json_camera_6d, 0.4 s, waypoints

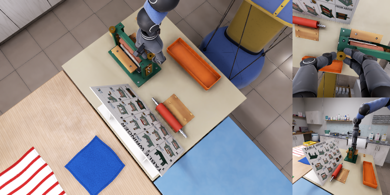R 17 -175 972, 3 25 97, -74 -65 19, 18, tips 0 -24 176, 15 16 178, -15 17 178. Base. Camera 1107, -3 -25 -97
{"arm": {"position": [0.017, -0.175, 0.972], "rotation": [-0.677, 0.718, -0.162, -0.735, -0.651, 0.189], "gripper": 0.018, "thumb": [0.000, -0.024, 0.176], "index": [0.015, 0.016, 0.178], "middle": [-0.015, 0.017, 0.178]}, "base": [0.000, 0.000, 0.000]}

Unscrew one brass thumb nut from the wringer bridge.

{"arm": {"position": [0.017, -0.175, 0.973], "rotation": [0.011, 0.969, -0.249, -1.000, 0.018, 0.026], "gripper": 0.004, "thumb": [0.000, -0.014, 0.172], "index": [0.015, 0.005, 0.174], "middle": [-0.015, 0.006, 0.174]}, "base": [0.000, -0.001, 0.000]}
